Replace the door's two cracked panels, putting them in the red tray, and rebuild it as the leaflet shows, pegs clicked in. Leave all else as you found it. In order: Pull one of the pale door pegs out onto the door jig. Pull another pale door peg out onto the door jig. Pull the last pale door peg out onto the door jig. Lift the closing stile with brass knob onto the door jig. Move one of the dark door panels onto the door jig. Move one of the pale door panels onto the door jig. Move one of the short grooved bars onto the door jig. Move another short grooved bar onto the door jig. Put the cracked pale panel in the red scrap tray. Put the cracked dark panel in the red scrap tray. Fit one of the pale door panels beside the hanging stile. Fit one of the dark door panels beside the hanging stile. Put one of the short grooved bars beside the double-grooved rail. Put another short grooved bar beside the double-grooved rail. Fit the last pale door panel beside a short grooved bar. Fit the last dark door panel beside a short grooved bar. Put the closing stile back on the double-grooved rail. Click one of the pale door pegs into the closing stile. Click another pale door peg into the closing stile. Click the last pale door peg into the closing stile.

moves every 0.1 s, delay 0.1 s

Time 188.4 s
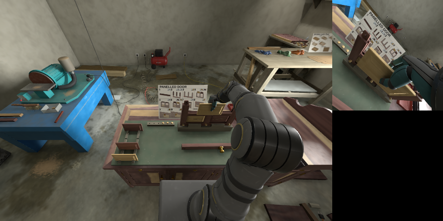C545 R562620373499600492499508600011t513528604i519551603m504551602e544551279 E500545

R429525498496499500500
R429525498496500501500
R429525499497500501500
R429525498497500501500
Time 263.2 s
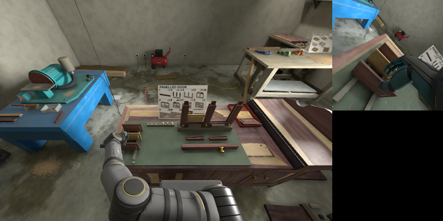C545 R432670348500600500500500600029t513518605i520560605m505560605e476593262 E500545

R502529501
R501529501
R501526501
R501521500
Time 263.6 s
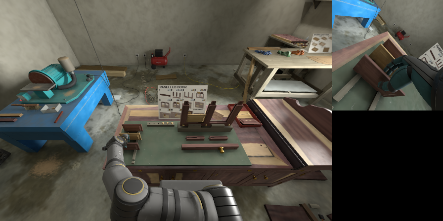C545 R433679348500600500500500600029t513518605i520560605m505560605e475598263 E500545

R501512500
R501505500
hold
hold
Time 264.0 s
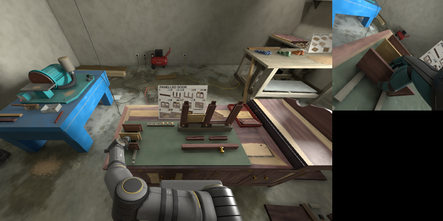C545 R433684348500600500500500600029t513518605i520560605m505560605e474601264 E500545

hold
Rt500506501i499496501m498496501
Rt501513498i499492498m498492497
Rt501514497i499492498m499492497
Rt502515496i499492498m500492497
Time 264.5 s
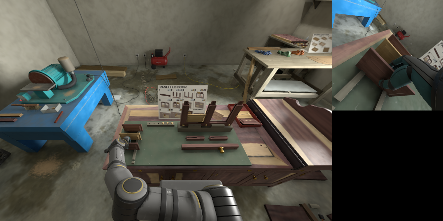C545 R433684348500600500500500600016t513526604i519554604m504555604e474601264 E500545

Rt502514496i499492497m500492496
Rt501514496
hold
R501499501500501500500t500515495
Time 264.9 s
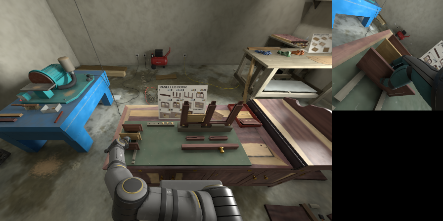C545 R433685348500600500499500600011t513528604i518552603m503552602e474601264 E500545

hold
hold
hold
R502485501
R505470502
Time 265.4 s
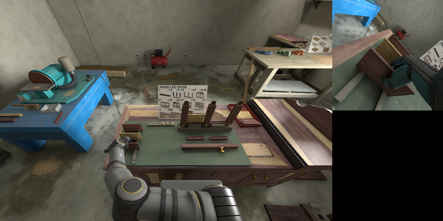C545 R433685348500600500500500600011t513528604i518552603m503552602e474601264 E500545

R521459505499499502500
R541459508498498503500
R560463511497498504500
R568466513497498504500
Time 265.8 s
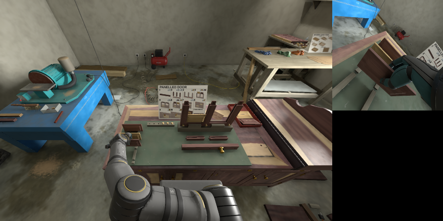C545 R439673350498600499499501600011t513528604i518552603m503552602e478590263 E500545

R572469513497498504500
R573469514497498504500
R573470513497498505500
R572469514497498505500
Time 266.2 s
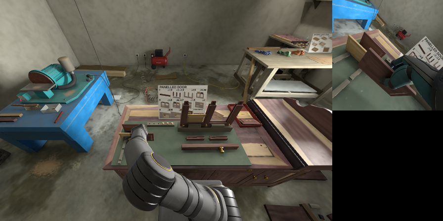C545 R463661354492600496496504600011t513528604i518552603m503552602e493568270 E500545

R572469514497498505500
R572469514497498504500
R572469514497498503500
R572469514497498503500
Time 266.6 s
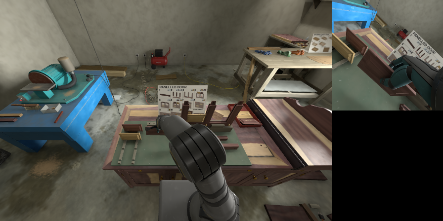C545 R486652358487599493494507600011t513529604i518552603m503552602e516554277 E500545

R572469514
R572469514
R572469514
R572470513500500499500
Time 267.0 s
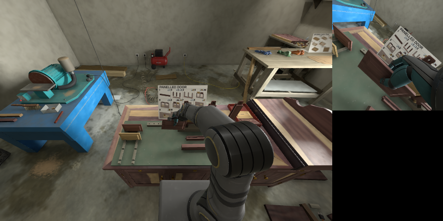C545 R514640363484598489491509599011t513528604i518552603m503552602e531550276 E500545

R572470513500501498500e507501503
R572469513501501497500
R570469514502502496500
R571469513502502496500
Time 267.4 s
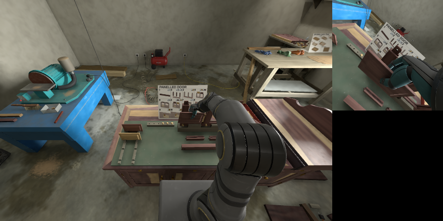C545 R540629368485598490492509599011t513528604i518552603m503552602e535550276 E500545

R571470513502502495500
R571470513502502495500
R571470513502502495500
R570470513502502496500
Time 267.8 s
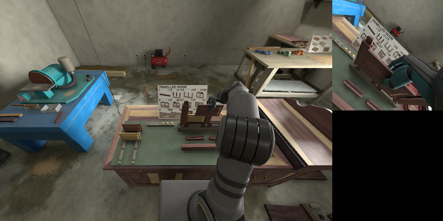C545 R562619372490599492494507600011t513528604i518552603m503552602e537552283 E500545

R568471516502502496500
R563474521502502496500
R549481531502502497500
R532489539502501498500
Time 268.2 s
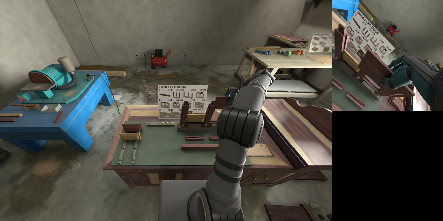C545 R590607378495600495497505600011t513528604i518552603m503552602e544559296 E500545

R515497540
R505500534501500499500
R500501521
hold
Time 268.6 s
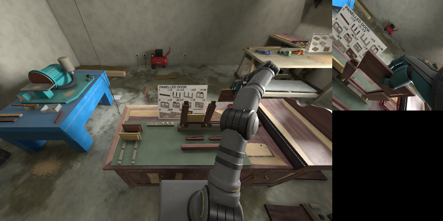C545 R598605389496600496498504600011t513528604i518552603m503552602e555572307 E500545

hold
hold
hold
hold
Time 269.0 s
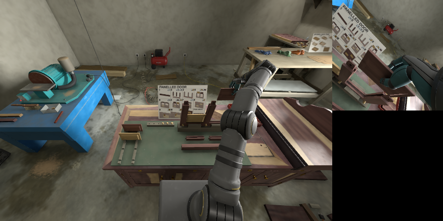C545 R598605393497600496498504600011t513528604i518552603m503552602e556574308 E500545

hold
hold
hold
R500499499
R499499499
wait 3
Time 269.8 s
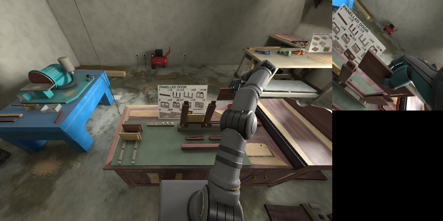C545 R598605393497600496498504600011t513528604i518552603m503552602e556574308 E500545

R500497500499499503500
R500497500498497505500
R500500500
R501506499
R500511499500500501500
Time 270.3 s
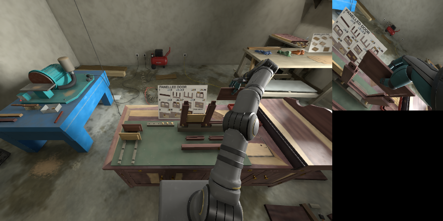C545 R598605393493600495496505600011t513528604i518552603m503552602e560577309 E500545

R500514499
R500516500
R500515500
R500511500
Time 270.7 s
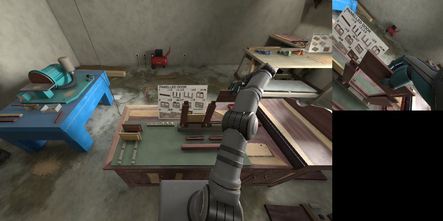C545 R598609393492600494496505600011t513528604i518552603m503552602e558576309 E500545

R500507500
hold
hold
hold
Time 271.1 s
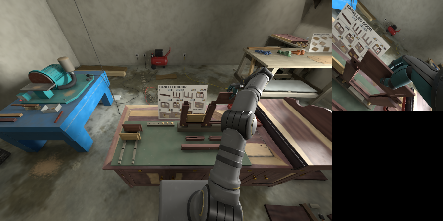C545 R598613393492600494496505600011t513528604i518552603m503552602e557575309 E500545

hold
R500500499
R500502499e497502503
R500504500e497502503
R500506500
R500506500
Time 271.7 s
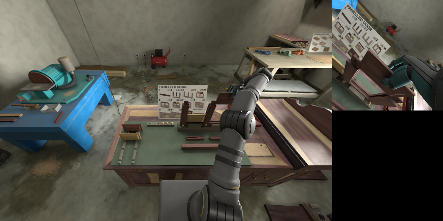C545 R598614393492600494496505600011t513528604i518552603m503552602e556575310 E500545

hold
hold
hold
R500512500
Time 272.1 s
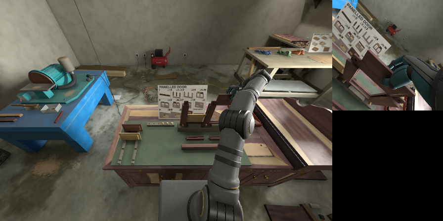C545 R598616393492600494496505600011t513528604i518552603m503552602e556575310 E500545

R500526500
R500538500
R500541500
R500543499
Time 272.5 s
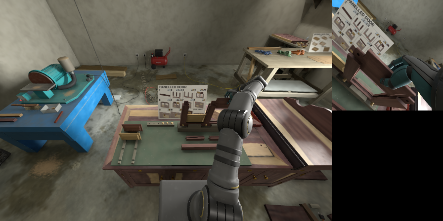C545 R598623393492600495496505600011t513528604i518552603m503552602e555576310 E500545

R500543500
R500543500
R500543500
R500543499e501513509
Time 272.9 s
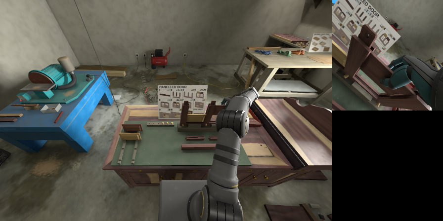C545 R598639393492600494496505600011t513528604i518552603m503552602e554578312 E500545

R500542499
R500537500500500500500
R500530500
R500523500
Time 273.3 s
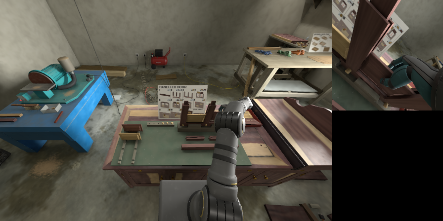C545 R598656393492599494496506600011t513529604i518552603m503552602e555583315 E500545

R500516500
R500509500
hold
hold
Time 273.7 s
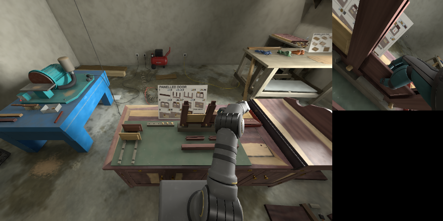C545 R598662393492600494496505600011t513528604i518552603m503552602e556586316 E500545

hold
Rt500508498i500497499m500497499
Rt501500500i500499500m500499500
Rt500499500i500501500m500501500
R500500499t500499500i500502500m500502500
Rt500499500i500502500m500502500
Rt500498500i500503500m500503500
Rt500488500i500510502m500510502
Rt500488500i501512502m501512503
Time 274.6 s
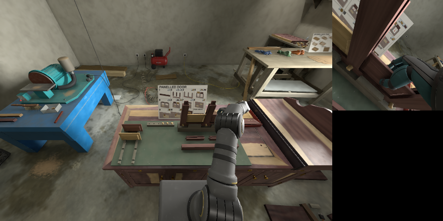C545 R598662393492600494496505600017t513526604i518555603m503555602e556585316 E500545

Rt500490500i501509501m502509502
Ri501503500m502503501
Ri501499500
Ri501499500
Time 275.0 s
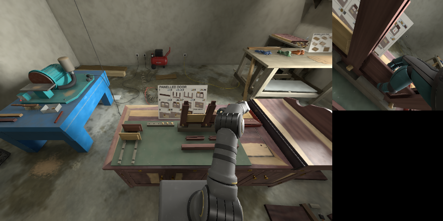C545 R598662393492600494496505600039t512514605i519566605m505566605e556585316 E500545

hold
hold
R500491500
R500475500
R500461495
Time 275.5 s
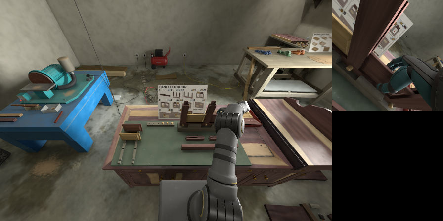C545 R598661393492599494496505600039t512513605i520565605m505565605e556585316 E500545

R500455485
R498465468500501501500
R492482450501503501500e483457471
R479506446502507503500e479459468
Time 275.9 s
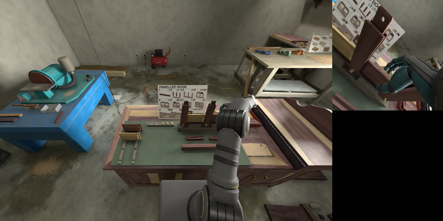C545 R598647388492600495496505600039t512513605i520565605m505565605e554576311 E500545

R461526458504513504500e478467472
R447541475505515505500e482479481
R441547487504513503500
R440548490502505499500
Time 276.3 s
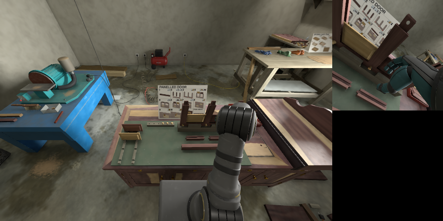C545 R583656373487599503511499599039t512513605i520565605m505565605e546563301 E500545

R439548492499497494500
R442548493498490491500
R447547494497487490500
R460542495497489491500
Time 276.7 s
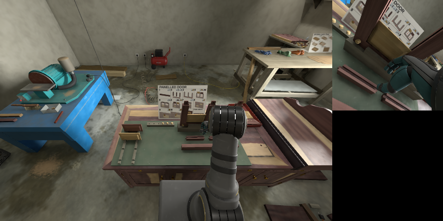C545 R562673370494600502507498600039t512513605i520565605m505565605e541564302 E500545

R476535497498493495500
R491524499500497498500
R499513500
hold
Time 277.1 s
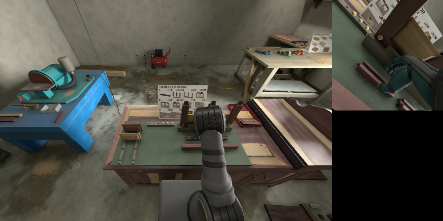C545 R554685369500600500499500600039t512513605i520565605m505565605e533571309 E500545

hold
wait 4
R500510501
R500521501
R500526501
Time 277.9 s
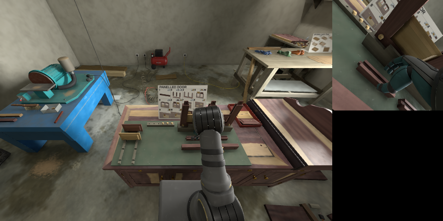C545 R554686369500600500499500600039t512513605i520565605m505565605e532573311 E500545

R501522500
R501512500
hold
R500501500
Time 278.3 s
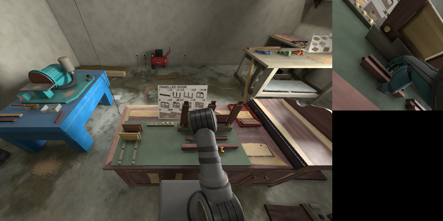C545 R554694369500600500499500600039t512513605i520565605m505565605e530580315 E500545

hold
hold
Rt501506500i498495500m498495500
Rt500508501i499496501m497496501
Rt501514499i499492499m499492498
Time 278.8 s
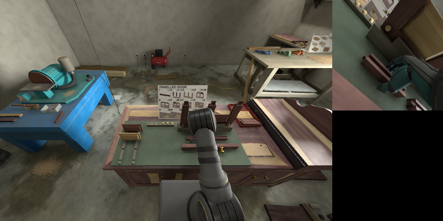C545 R554695369500600500499500600035t513516605i519563605m504563605e530580315 E500545

Rt502514497i500491498m500492497
Rt502515497i500492498m500492497
Rt502514497i500492498m500492497
Rt500513497m500492497
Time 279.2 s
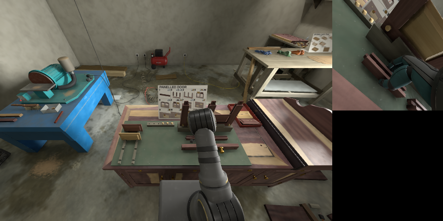C545 R554695369500600500499500600020t514525604i519558605m503557603e530580315 E500545

Rt499514496
Rt499515496i499492498
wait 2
R501485500
R501469501
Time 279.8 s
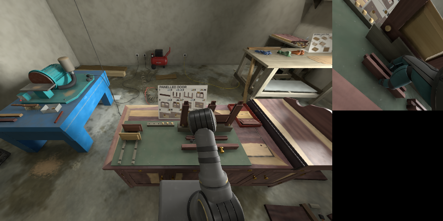C545 R554694369500600500499500600019t514525605i519557604m503556603e530580315 E500545

R501450503501499502500
R501438505502499504500
R501429507503499507500
R501425508504499507500
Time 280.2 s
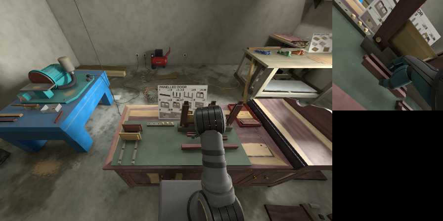C545 R554680370498600501498498600019t513525605i519557604m503556603e533569307 E500545

R501423509505499506500
R501422510506500503500
R501422510507501500500
R500423510508501496500
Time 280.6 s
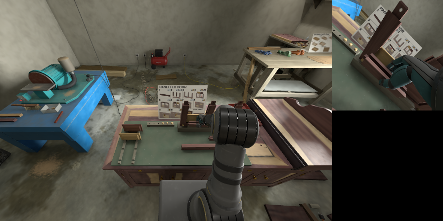C545 R554653373491599508497492600019t513525605i519556604m503556603e539556290 E500545

R499426512509502494500
R499431517509502492500
R499448529507502494500
R500467539504501495500
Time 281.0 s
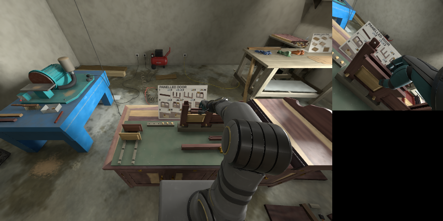C545 R554626378497598518499482598019t513525605i519556604m503556603e538550276 E500545

R500487540
R500497533501500499500
R500501520
hold
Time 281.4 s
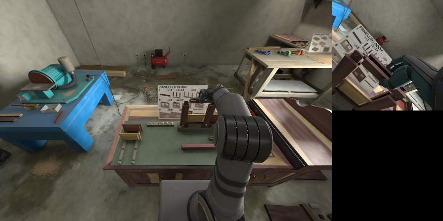C545 R554617391502598522499478598019t513525605i519556604m503556603e536553284 E500545

hold
hold
hold
hold
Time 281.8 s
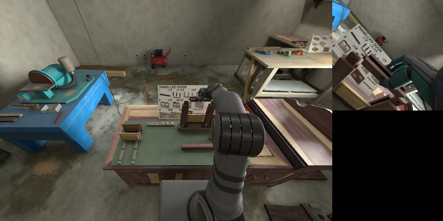C545 R553618393502597522499478597019t513525605i519556604m503556603e535554286 E500545

hold
R501503500499500500500
R501507500498499500500
R501512500
R501515500
R502514500
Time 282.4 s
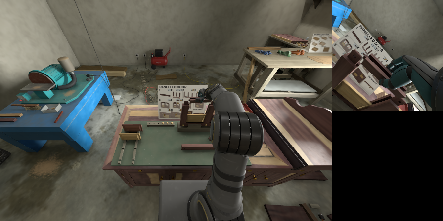C545 R554619393501598521498479598019t513525605i519556604m503556603e536554287 E500545

R501511500
R500507500
R498505500499500501500
R499504500499500503500
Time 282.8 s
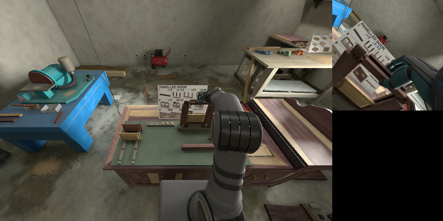C545 R554624393501598521498479598019t513525605i519556604m503556603e536555288 E500545

R501505500500500504500
R502506500
R502506500500500502500
R501504499
